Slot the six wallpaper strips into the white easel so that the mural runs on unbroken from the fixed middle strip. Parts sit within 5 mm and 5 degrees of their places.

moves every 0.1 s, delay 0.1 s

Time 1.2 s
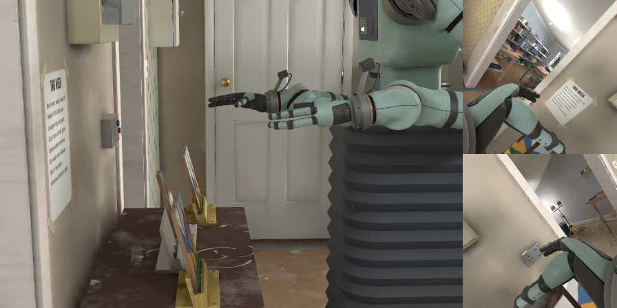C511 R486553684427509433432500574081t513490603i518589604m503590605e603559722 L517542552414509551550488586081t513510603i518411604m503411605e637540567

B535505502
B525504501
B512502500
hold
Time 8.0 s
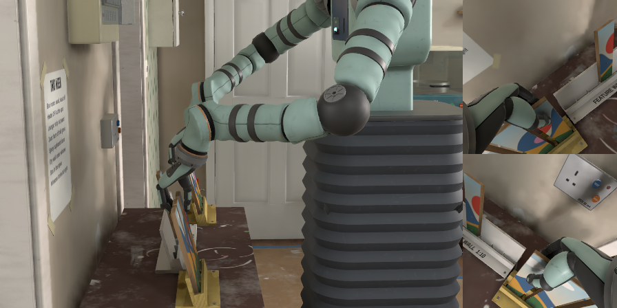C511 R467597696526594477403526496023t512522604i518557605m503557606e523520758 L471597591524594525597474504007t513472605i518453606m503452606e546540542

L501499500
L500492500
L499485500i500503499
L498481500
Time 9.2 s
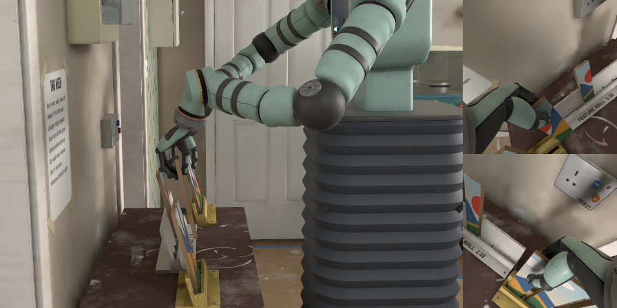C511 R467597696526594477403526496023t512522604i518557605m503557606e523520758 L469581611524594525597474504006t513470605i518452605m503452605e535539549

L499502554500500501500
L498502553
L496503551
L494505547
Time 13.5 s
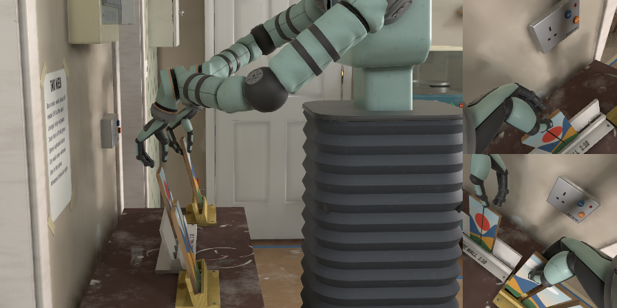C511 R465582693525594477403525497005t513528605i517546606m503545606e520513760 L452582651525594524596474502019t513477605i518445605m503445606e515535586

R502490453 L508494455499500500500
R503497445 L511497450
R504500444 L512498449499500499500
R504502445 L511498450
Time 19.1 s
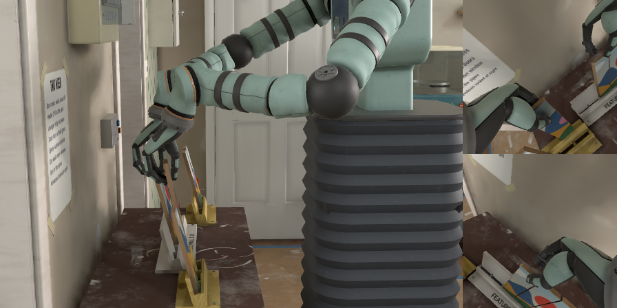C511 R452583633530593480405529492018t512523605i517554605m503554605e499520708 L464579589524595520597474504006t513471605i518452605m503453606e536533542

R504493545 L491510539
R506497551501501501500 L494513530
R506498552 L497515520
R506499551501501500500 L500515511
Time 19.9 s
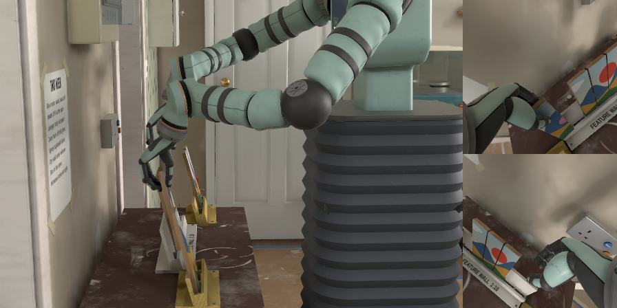C511 R457579675528594481404527494020t512523604i517555605m503555605e510516747 L460588607524595520597475504006t513471605i518452605m503453606e532539553

R505498551501501500500 L501500500
R506500551501501500500
R507502550
R508507546501500501500
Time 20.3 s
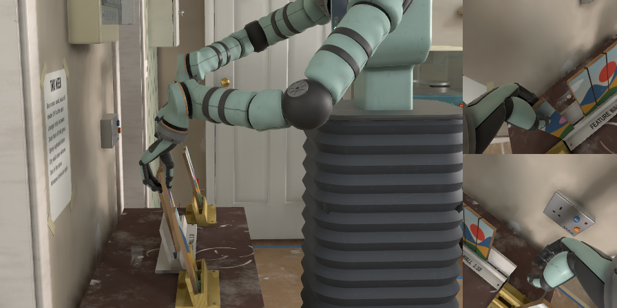C511 R459578698526595482404526496020t512523604i517555605m503555605e520510761 L460588607524595520597475504006t513471605i518452605m503453606e532539553

R509514538
R509522523
R508526509
R508527502
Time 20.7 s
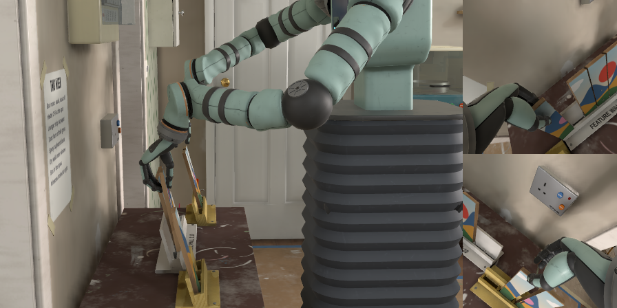C511 R463586711526595482403526496020t512523604i517555605m503555605e526511765 L460588607524595520597475504006t513471605i518452605m503453606e532539553

R508525501
R507522500
R505517500
R503510499
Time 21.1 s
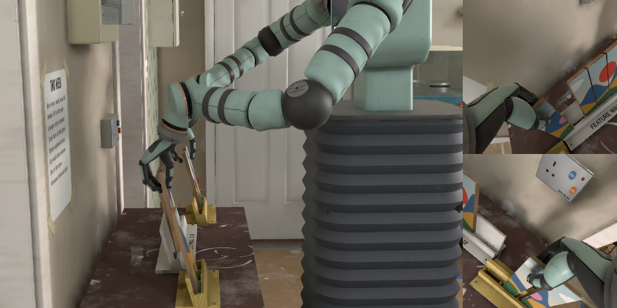C511 R465596712526595482403526496020t512523604i517555605m503555605e528517764 L460588607524595520597475504006t513471605i518452605m503453606e532539553

R502503500
hold
R501500500500501500500
hold
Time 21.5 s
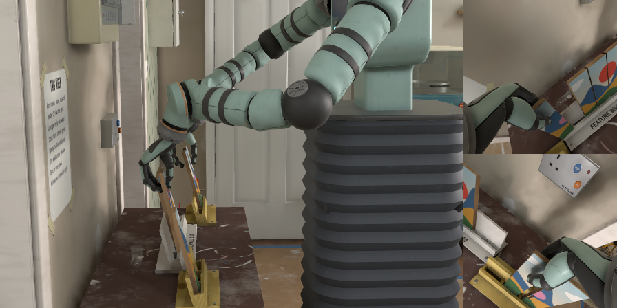C511 R466597712526595482403526496020t512523604i517555605m503555605e528517764 L460588607524595520597475504006t513471605i518452605m503453606e532539553

hold
Rt500502500i500499500m500498500 L498502500500502499500
Rt500505500i500497500m500496500 L495503499500505499500
L493504499500505499500
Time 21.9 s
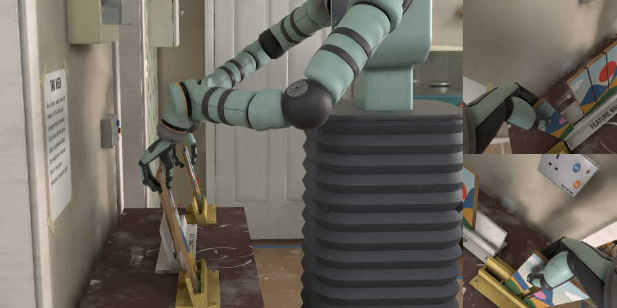C511 R466597712526595482403526497019t512523604i517555605m503555605e528517764 L459589607525595519597474501006t513471605i518452605m503453606e530538554

Ri500497500m500496500 L494505499500503499500
Rt500504500i500497500m500496500 L495505500
Ri500497500m500496500 L496506500
Rt500503500i500496500m500496500 L499508500
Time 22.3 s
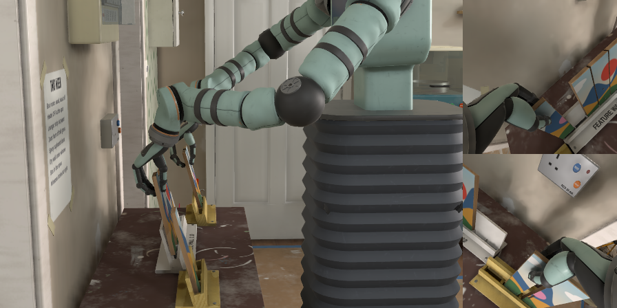C511 R466597712526595482403526497010t512528604i517551605m503550605e528517764 L457591607527595518596473498006t513471605i518452605m503453606e528538556

Rt500504500i500496500m501500500 L502509500t500494498
Rt500499500i500496500 L503509499500500499500
L503510499
Rt501504498i500499499m500497499 L502509500501500498500
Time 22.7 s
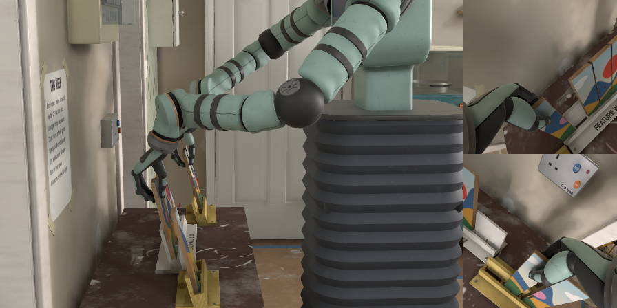C511 R466597712526595482403526497007t512529605i517548605m504549605e528517764 L457595606528594518596472497005t513471605i518452605m503453606e529539557

L501508500501500498500
Rt501506499 L501504500500500499500
Rm500499500 L501501500
Rt500504500i500498500
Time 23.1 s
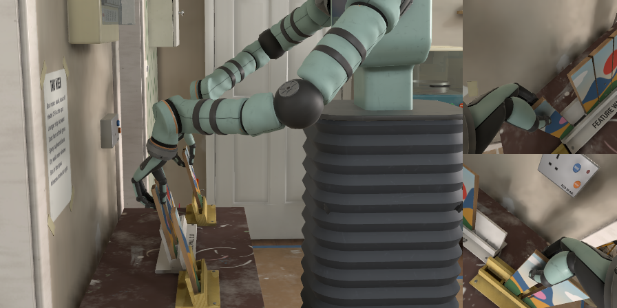C511 R466597712526595482403526497006t513530604i517549605m504548605e528517764 L457597607530594519595470497005t513471605i518452605m503453606e528539558

hold
R501499500 L501501500t500495499i500502500m501502500
R500494500 Lt500498500i500501500m500501500
R498487499 Lt500501500i500499500m500499500
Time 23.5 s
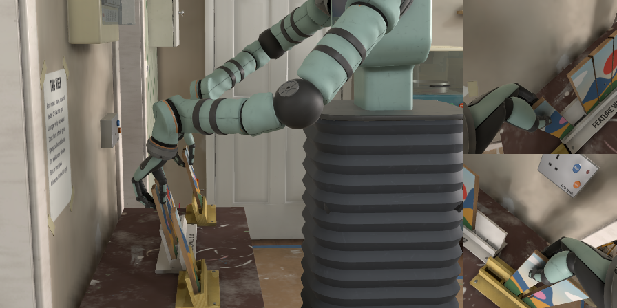C511 R466597712526595482403526497006t513530605i518549605m504549605e528516764 L457597607530594518595470497006t513471605i518452605m503453606e528539558

R497481499 Lt500501500
R497478499 L501499500t500502500i500498500m500498500
R496474498 L499493500t500503500i500497500m500497500
R494471495 L497486499t500506500i500494500m500493500
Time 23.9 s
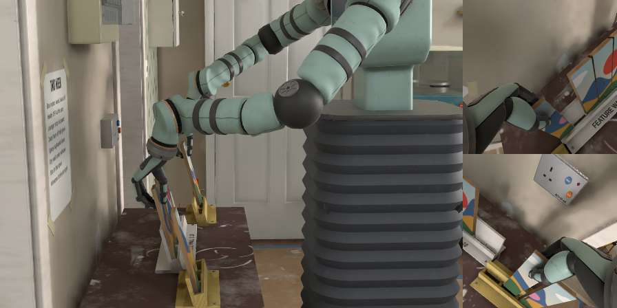C511 R464588712526595482403526497006t513530605i518549605m504549605e527511766 L457597607530594518595470497009t513473605i518451605m503452606e528539558

R493476483 L494475499i500493500m500492500
R492484469500499500500 L493467498t500499500i500499500m500498500
R491493459 L496470490t500500499i500498500m500498500
R492500454500500501500 L501478480
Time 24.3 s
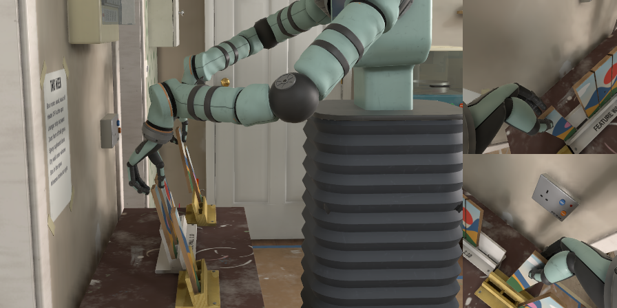C511 R460579702526595482403526496006t513530605i518549605m504549605e520511761 L454585606530594518595470497018t513476605i518446605m503445606e525534554

R494506455500500501500 L508487466501499500500
R495510460e482512472 L514492455502498501500t500501500
R498513470 L517495451502497501500
R500514480 L517497450502497501500
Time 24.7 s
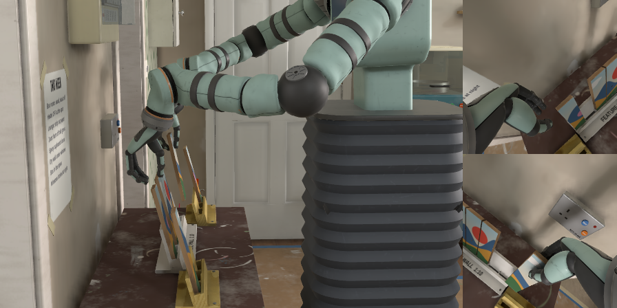C511 R457582684525595483403525496006t513530605i518549605m504549605e512516749 L458579590528594521596472499020t513477604i518445605m503445606e534531542

R501514489 L517498451502497501500
R501512495 L517500452502497502500
R502508499 L517506456502497502500
R502505500 L517513461e525500488
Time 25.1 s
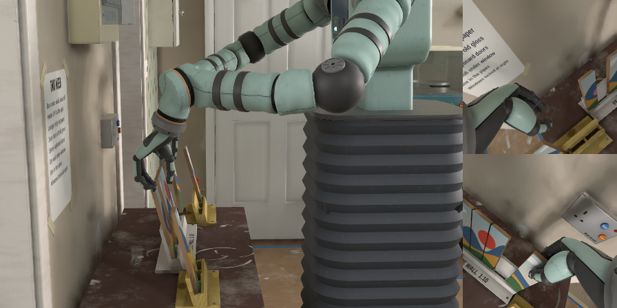C511 R457587679525595483403525496006t513530605i518549605m504549605e512520746 L464579568525594525597474503020t513477604i518444605m503445606e547528530

L514520476500499500500
L511526491500499500500
L509528498
Rt499503499m500497499 L508526501
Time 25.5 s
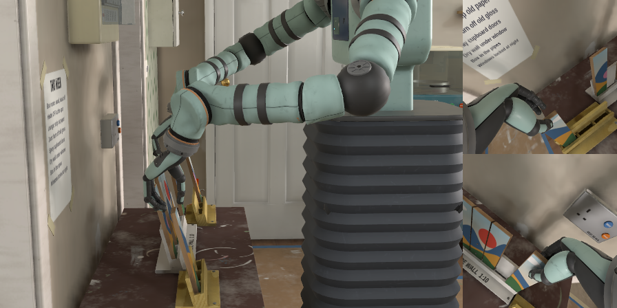C511 R457588679525595483403525496006t513530605i518549605m504549605e512520746 L470588559524593527597474504020t513477604i518444605m503445606e553531531

L507522501
L505517501
L503510500
hold
